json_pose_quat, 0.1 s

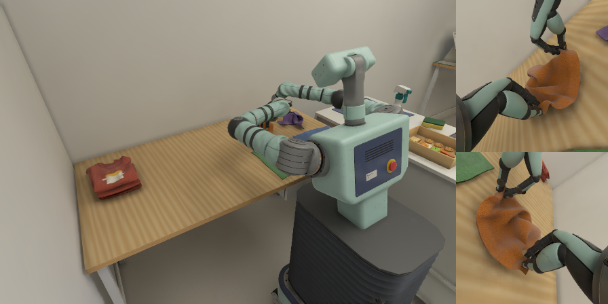R 720 -103 833, 16 -6 -98, 31 95 -1, 0, tips 13 32 105, 18 44 105, 3 41 107. L 610 -4 835, 3 0 -100, -96 -28 -3, 0, tips 14 -33 105, 18 -46 106, 3 -45 105. Base. Camera -394 737 1523, 74 -39 -55, -48 -87 -4
{"right": {"position": [0.720, -0.103, 0.833], "rotation": [0.086, 0.155, 0.984, -0.017], "gripper": 0.000, "thumb": [0.013, 0.032, 0.105], "index": [0.018, 0.044, 0.105], "middle": [0.003, 0.041, 0.107]}, "left": {"position": [0.610, -0.004, 0.835], "rotation": [0.010, -0.800, 0.600, -0.009], "gripper": 0.000, "thumb": [0.014, -0.033, 0.105], "index": [0.018, -0.046, 0.106], "middle": [0.003, -0.045, 0.105]}, "base": [0.000, 0.000, 0.000]}

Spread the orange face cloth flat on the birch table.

{"right": {"position": [0.720, -0.103, 0.835], "rotation": [0.083, 0.157, 0.984, -0.015], "thumb": [0.018, 0.068, 0.084], "index": [0.016, 0.023, 0.093], "middle": [0.005, 0.026, 0.097]}, "left": {"position": [0.610, -0.003, 0.836], "rotation": [0.013, -0.797, 0.603, -0.010], "thumb": [0.018, -0.070, 0.084], "index": [0.016, -0.021, 0.092], "middle": [0.004, -0.034, 0.098]}}
